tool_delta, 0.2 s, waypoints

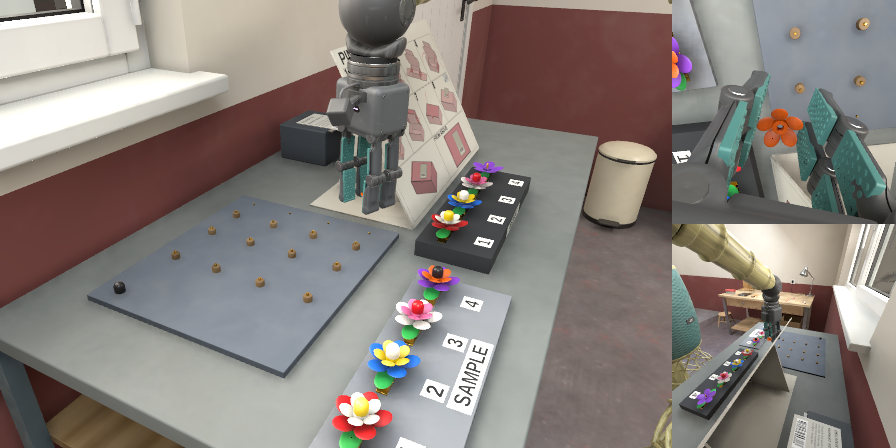R 44 294 636, -1 100 -1, -63 0 78, 34. Base. Camera 404, 0 48 88, 100 -1 0

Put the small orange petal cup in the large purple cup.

R442492499500498507499 B501500500
